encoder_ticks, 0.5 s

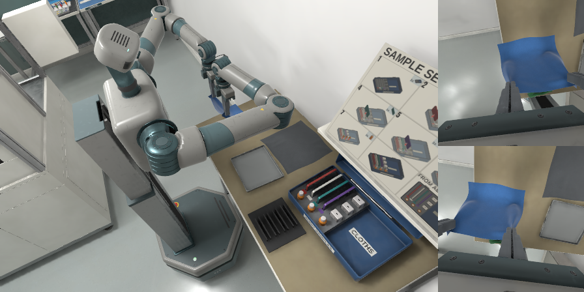R joints 79 0 -86 109 86 -96 108, 404 122 166, -8 0 -100, 1 -100 0, 2. L joints 102 60 -112 137 90 -79 75, 402 289 166, -8 0 -100, 0 -100 0, 2. Torso joints 749. Base. Camera 135 -803 1078, 12 63 -77, 90 -40 -18
2951,2050,1074,3285,3022,955,3273,2,3207,2734,769,3601,3069,1153,2900,2,749,0,0,2048

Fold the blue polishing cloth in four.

2933,2056,1088,3250,3068,955,3236,1,3197,2718,770,3554,3137,1141,2857,2,749,0,0,2048
